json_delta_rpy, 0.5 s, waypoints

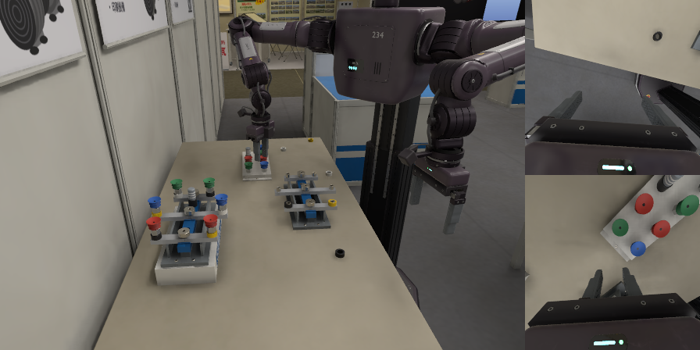R 347 -258 111, 0 0 -100, -98 -20 0, 36. L 436 382 190, 0 0 -100, -52 -86 0, 110. Base. Camera 1149 624 609, -61 -66 -44, -73 68 -2

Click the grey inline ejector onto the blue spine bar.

{"right": {"position": {"x": -85.0, "y": -173.4, "z": -4.7}, "rotation": {"roll": -0.2, "pitch": 0.2, "yaw": -0.1}}, "left": {"position": {"x": 0.1, "y": -0.7, "z": 0.3}, "rotation": {"roll": 0.1, "pitch": 0.0, "yaw": 0.0}}, "base": {"forward": 0.0, "left": 0.1, "turn_left": 0.0}}
